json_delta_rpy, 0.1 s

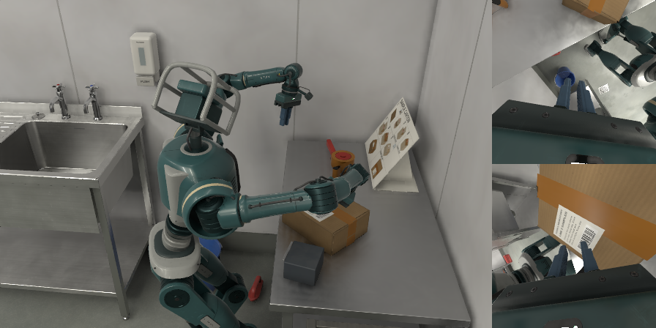R 467 -11 151, -39 40 -83, 77 -36 -53, 26. L 412 339 326, -18 -8 -98, -82 -55 19, 13. Base. Camera -52 -1335 1174, 15 84 -52, 98 -19 -2

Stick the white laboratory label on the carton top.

{"right": {"position": {"x": -5.7, "y": 7.9, "z": 0.2}, "rotation": {"roll": -2.2, "pitch": -5.0, "yaw": 8.3}}, "left": {"position": {"x": 15.7, "y": -20.1, "z": -6.5}, "rotation": {"roll": -1.8, "pitch": 1.6, "yaw": -0.9}}}
